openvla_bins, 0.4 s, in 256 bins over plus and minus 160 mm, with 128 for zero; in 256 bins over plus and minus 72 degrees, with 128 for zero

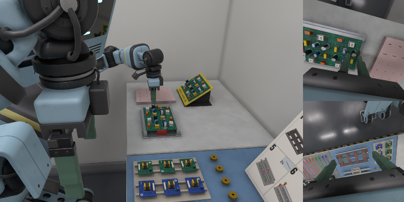R -100 81 325, 0 89 46, -10 -46 88, 110. L 9 -6 1065, 1 89 46, -10 -46 88, 22. Base. Camera 570, 1 -88 -47

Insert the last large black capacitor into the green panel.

128 128 128 128 128 128 255 136 100 81 128 128 128 185 128 128 128
